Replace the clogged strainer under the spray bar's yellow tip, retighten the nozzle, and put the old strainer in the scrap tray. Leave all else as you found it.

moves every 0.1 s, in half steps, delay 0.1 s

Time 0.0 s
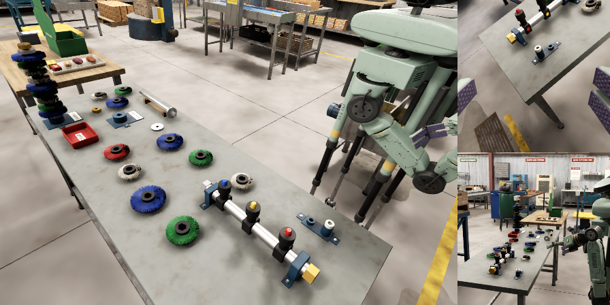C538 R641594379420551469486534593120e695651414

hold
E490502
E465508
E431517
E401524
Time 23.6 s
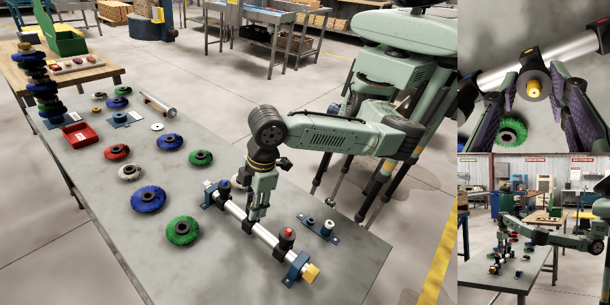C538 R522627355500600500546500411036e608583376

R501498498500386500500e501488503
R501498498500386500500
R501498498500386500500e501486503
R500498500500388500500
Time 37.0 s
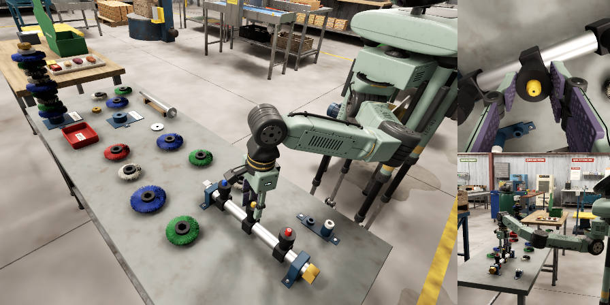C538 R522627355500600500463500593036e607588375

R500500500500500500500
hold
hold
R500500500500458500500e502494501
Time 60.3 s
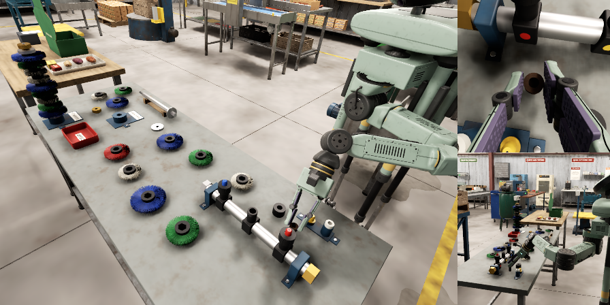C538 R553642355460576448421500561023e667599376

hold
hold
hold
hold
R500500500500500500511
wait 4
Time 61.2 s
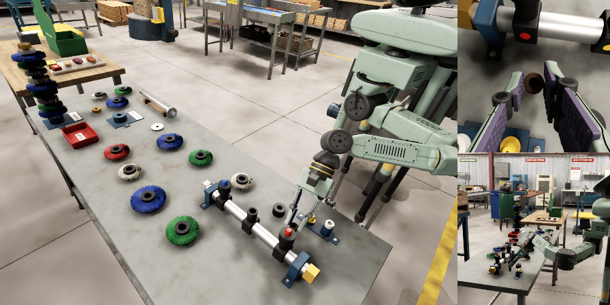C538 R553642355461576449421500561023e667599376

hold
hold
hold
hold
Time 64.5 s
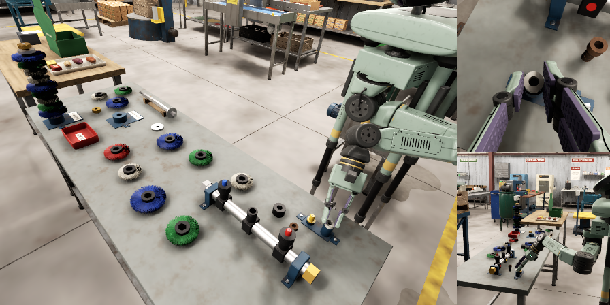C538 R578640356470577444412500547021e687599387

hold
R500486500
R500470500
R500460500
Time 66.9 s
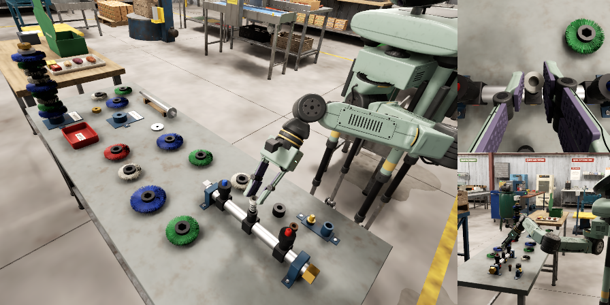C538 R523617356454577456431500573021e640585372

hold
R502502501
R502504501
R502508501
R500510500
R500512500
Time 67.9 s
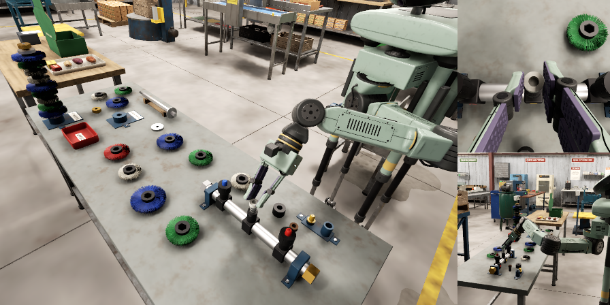C538 R523621356454577456431500573021e640587371

R500510500
R500510500
R500510500
R501512498
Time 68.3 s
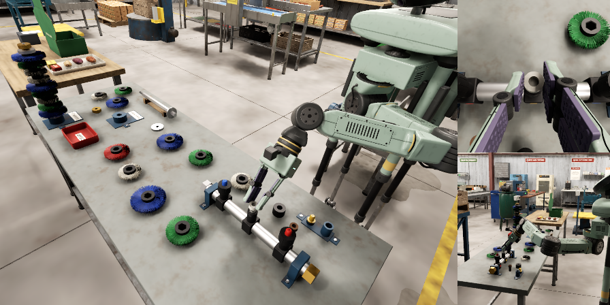C538 R523623356454577456431500573021e640588371

R502512501
R502512501
R500512500e502498501
R500512500
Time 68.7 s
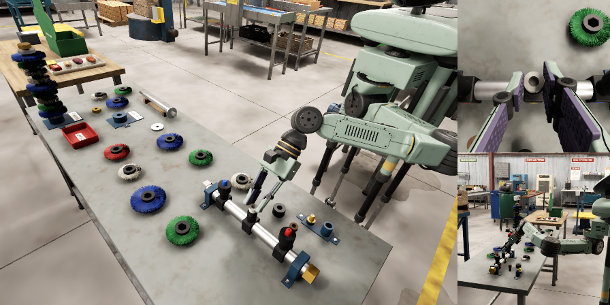C538 R523626356454577456431500573021e641590371

R500508500
R500500500
hold
hold
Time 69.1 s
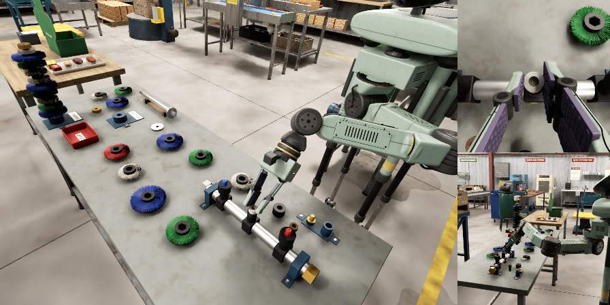C538 R523626356454577456431500573021e641589371

hold
hold
hold
R500500500500500500512
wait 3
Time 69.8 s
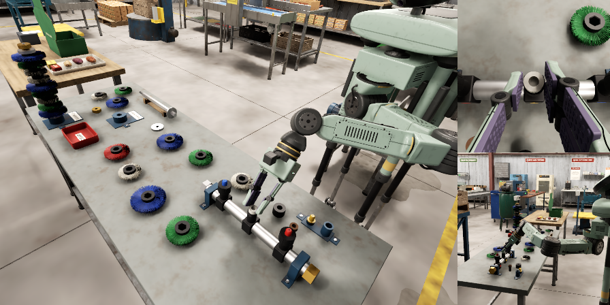C538 R523626356454577456431500573028e641589371

hold
hold
R500484500500502500500
R500468500
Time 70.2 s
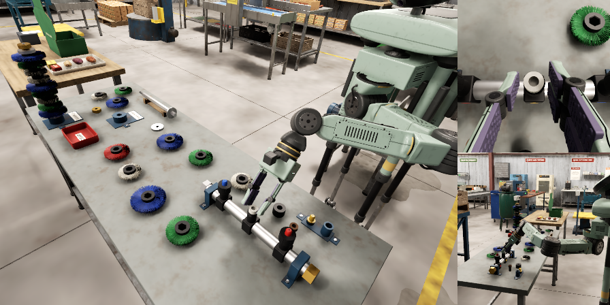C538 R523626356454577457431500573034e641589371

R507456503500498500500
R519454505500496500494
R548468508500494500500
R575488512500490500500
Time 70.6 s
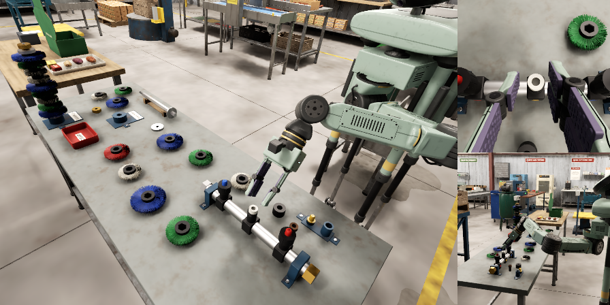C538 R528617358454577455430500571028e645585372

R588508515500488500500e574498514
R594520518500486500500e579502518
R594528518501486498500e578508520
R594534518501488498500e579514524
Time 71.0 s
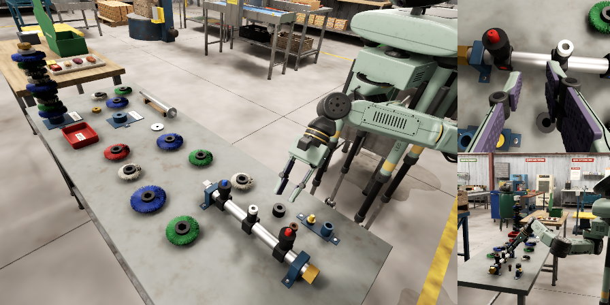C538 R548620361459577451424500565028e661586376

R592540517501488498500e580520527
R585544514501488498500e575526527
R568550512503490499500e559528525
R552556510502492501500e547526523
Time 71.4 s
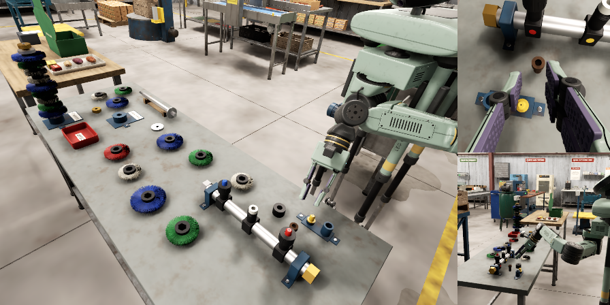C538 R564627364462577448419500559028e674589380

R532550506e526524515
R514538503501498498500
R504522501
hold
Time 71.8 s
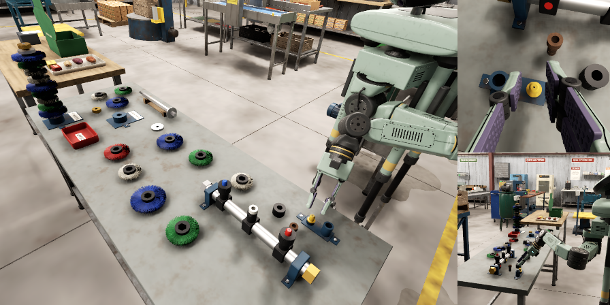C538 R570637365464577448417500556028e681595383

hold
hold
R500512500
R500522500
R500526500
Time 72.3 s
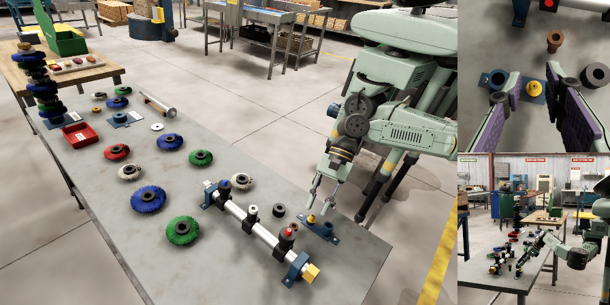C538 R570638365464577448417500556028e681595383

R498520499
R500518500
R500516500500500500482
R500512500
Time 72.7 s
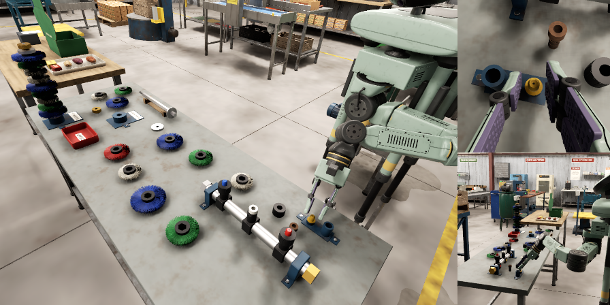C538 R569643365464577448418500557028e681598383

R500508500
hold
hold
R500484500
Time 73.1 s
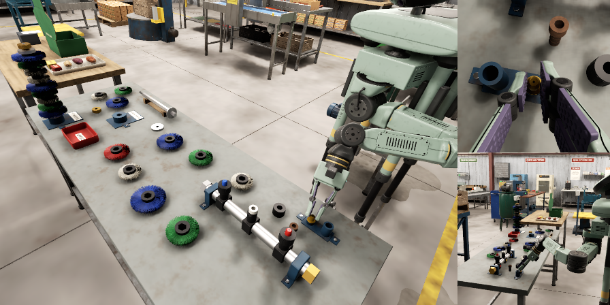C538 R570644365464577448418500557014e681599383

R500466500500500500495
R494444498
R484428496
R468424494500504500500
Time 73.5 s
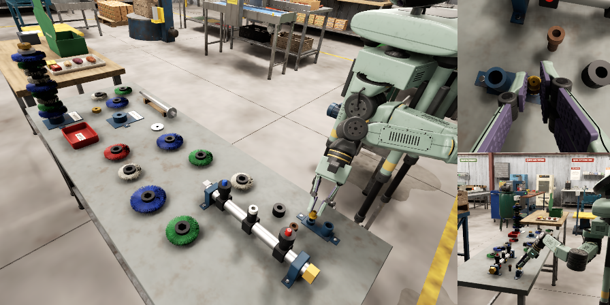C538 R569638365464577448417500556014e680595383

R452426490500508500500
R432432486500510500500
R416440484499510502500
R404452482497512501500e418470474
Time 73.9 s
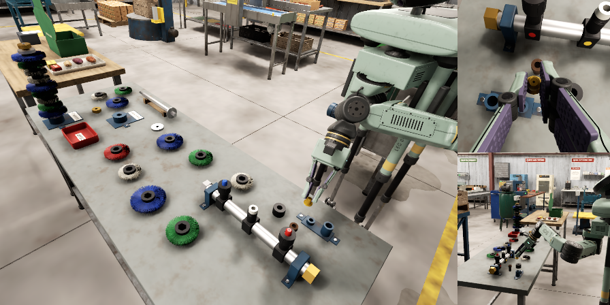C538 R559622363462578450420500560014e671587379

R400464480497514501500e416478478
R398474479499516502500e415486482
R400484480499514502500e418494485
R410502482499512502500e427500489
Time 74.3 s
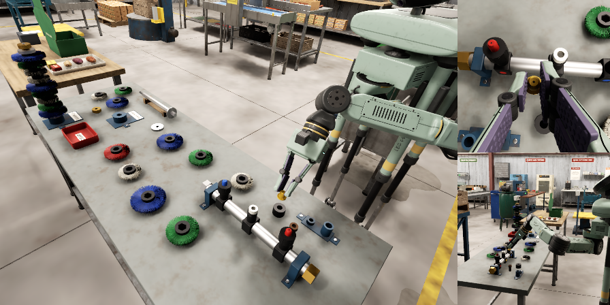C538 R538613359457578454427500568014e652582374

R428520487499510502500e442514490
R461532491497506501500e471520493
R486536497e493520495
R501526498
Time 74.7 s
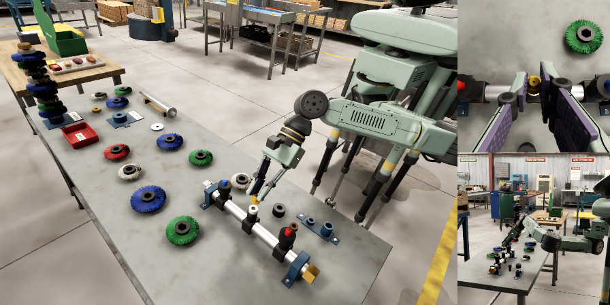C538 R523617356454577456432501573014e640585372

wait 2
R500500500
hold
R500504500
R500508500
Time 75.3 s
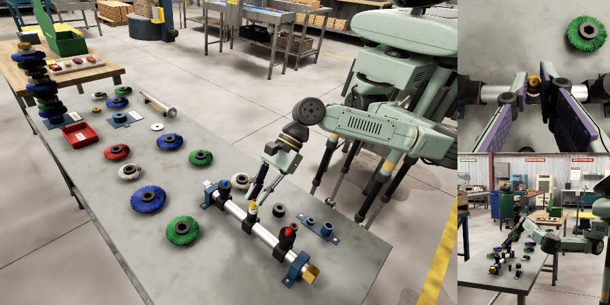C538 R523619356454577456432500573014e640585372

R500512500
R500512500
R500512500
R500510500
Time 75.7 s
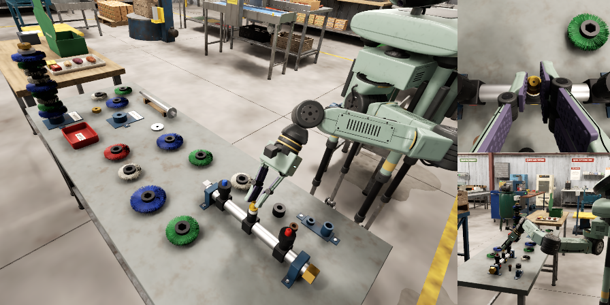C538 R523621356454577456432501573014e640586371

hold
R500500500
hold
hold
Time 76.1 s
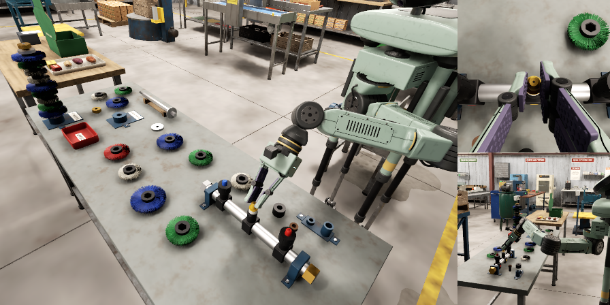C538 R523622356454577456432500573014e640587371

hold
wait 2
R500500500500500500512
hold
hold
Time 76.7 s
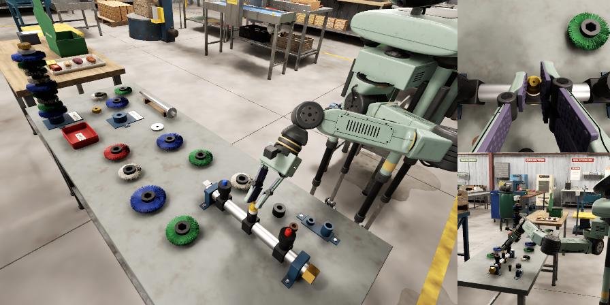C538 R523622356454577456432501573017e640587371

hold
hold
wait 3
R500482500
R502464501502500501500
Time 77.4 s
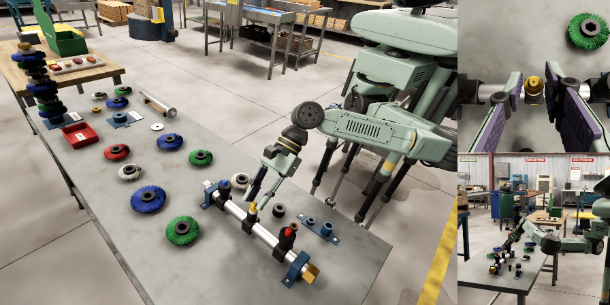C538 R523622356454577456432501573026e640586371

R505456504505496498500
R510460506508490497526
R516474513513482494500
R525492518521476491500
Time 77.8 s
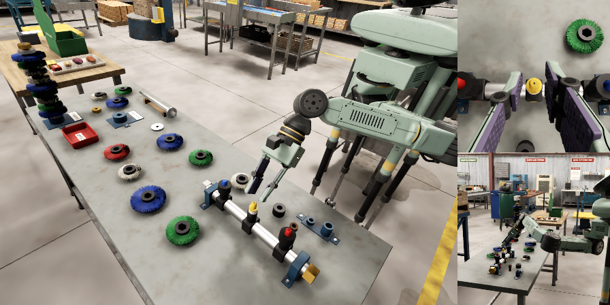C538 R524614357456579457429499571026e639583372

R526504521523474490500
R529510520524472488500e486484503
R529512520524470488500e488484504
R531510521523470490500
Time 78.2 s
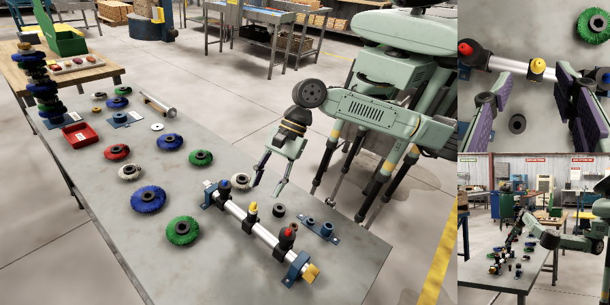C538 R530614361469588463417494556052e636580373

R528512522523472490500
R528510522524472488500
R529512520524472488500
R531512521523472490500
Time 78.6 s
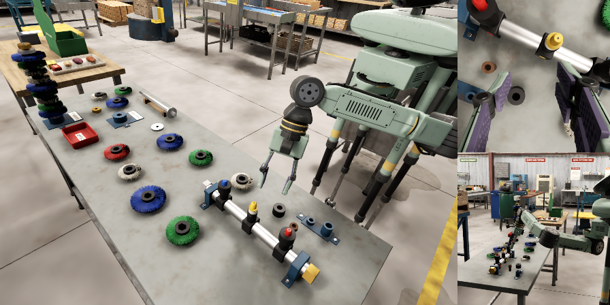C538 R536616365483595474407493536052e634579373

R528516522525472491500
R526524521523472490500e499508497
R524546520521474489500e504518495
R523568518521476491500e509532493
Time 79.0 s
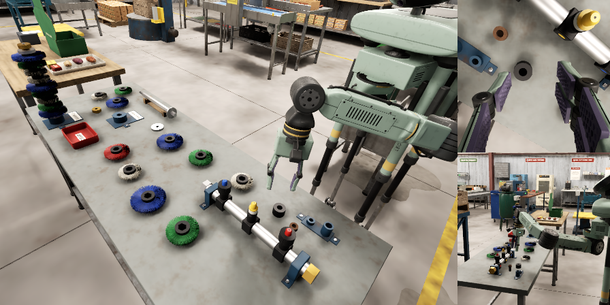C538 R543621370495599491401496512052e634581372

R516580513516484493500
R510582506508490497500
R506566502503496499500
R502546501
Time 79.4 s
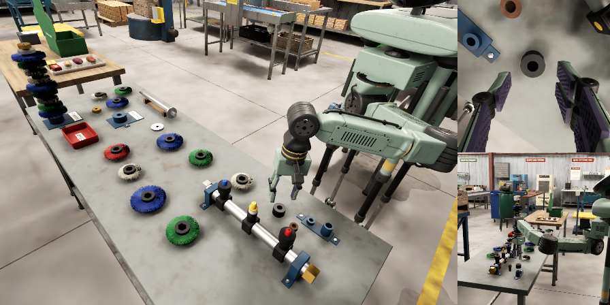C538 R546637373500600500400500501052e635591371

R500522500
R499508502
hold
R500500500
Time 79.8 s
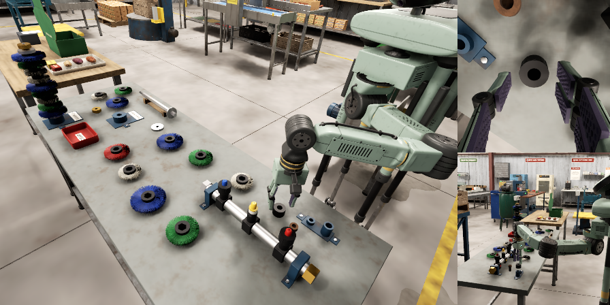C538 R546642373500600500400500501052e636592370

R500502500e502494501
R500512500e500500500
R500524500e503510499
R500526500e503512499
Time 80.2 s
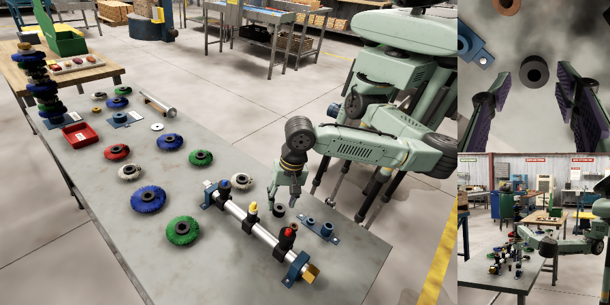C538 R546643373500600500400500501052e636592370

R500522500
R500518500
R500518500500500500475
R500512500
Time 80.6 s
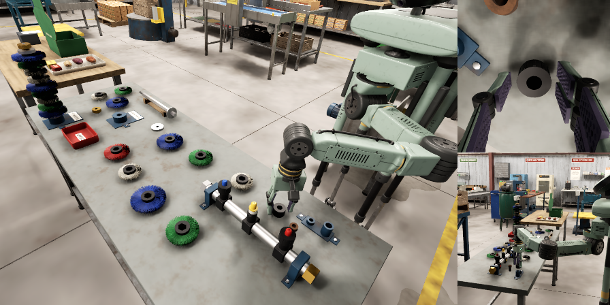C538 R546649373500600500400500501052e636595370

R500508500
hold
hold
hold
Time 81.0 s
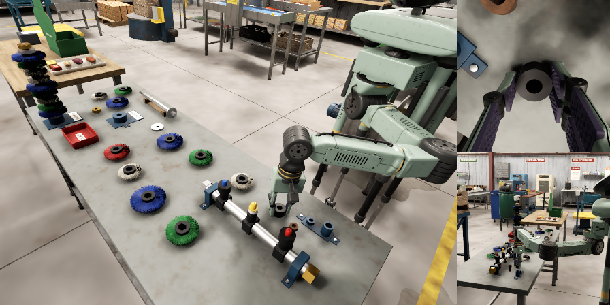C538 R546650373500600500400500501036e636596370

hold
hold
R500484500
R500464500
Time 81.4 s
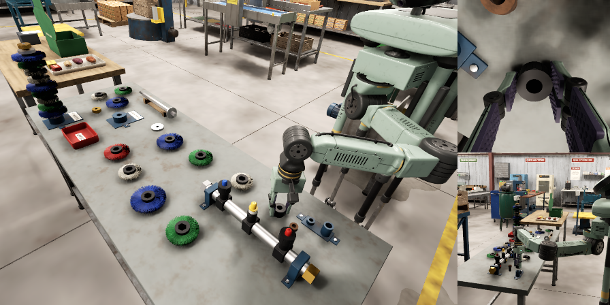C538 R546649373500600500400500501036e636596370

R498440499e497468503
R498424499500498500500e491454505
R496416499500494500500
R493414495500490500500
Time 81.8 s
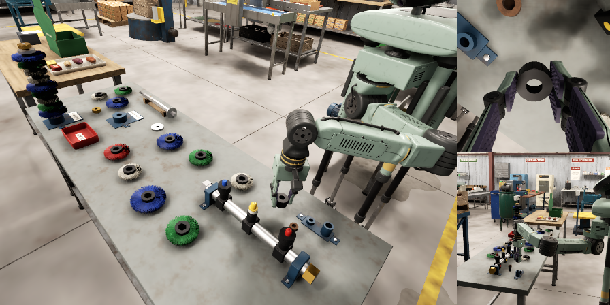C538 R546636373500600500400500500036e635590371

R485420488501482498500
R479430483501474498500e472458511
R473446481500466500500e468460511
R473468481500464500500e473474509
